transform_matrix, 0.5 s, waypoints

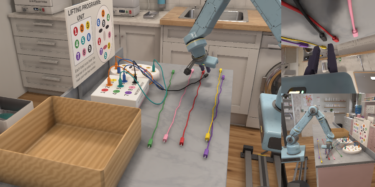R 439 -197 43, -20 -54 -82, 93 -36 1, 20. Base. Camera 342 1142 554, 26 -86 -44, -96 -29 0
matrix: 0.301 0.932 -0.200 0.439 0.760 -0.362 -0.539 -0.197 -0.575 0.010 -0.818 0.043; gripper: 0.020
base: 0.000 0.000 0.000

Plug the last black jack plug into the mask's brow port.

matrix: 0.278 0.943 -0.185 0.435 0.769 -0.334 -0.545 -0.200 -0.575 0.009 -0.818 0.021
